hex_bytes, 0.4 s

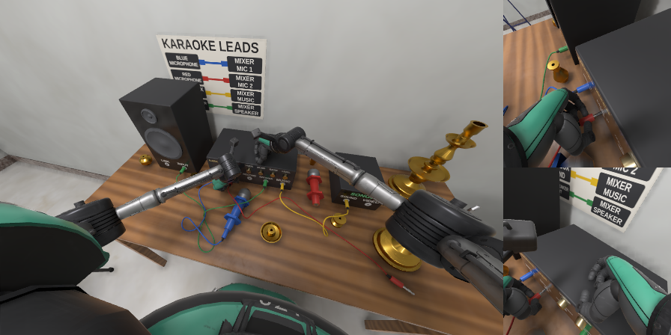R 11 478 482, -39 92 -4, -12 -1 99, 11, tips 20 29 103, 18 66 104, 6 43 72, -10 40 64, -21 39 58. L -90 564 429, 38 88 28, 91 -31 -26, 3, tips 17 -34 106, 18 -59 108, 7 -45 63, -10 -43 56, -22 -42 51. Base. Head 14 45. Camera 596, -1 74 67, 100 1 0

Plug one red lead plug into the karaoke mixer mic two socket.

801804804800800800EE27FF7EF7FD7FD81680C8018017CF8027FE7CD80180D7E38187FC80A800800800FFF8167727A58218767A28008008008037FD80C800800800800800800800800
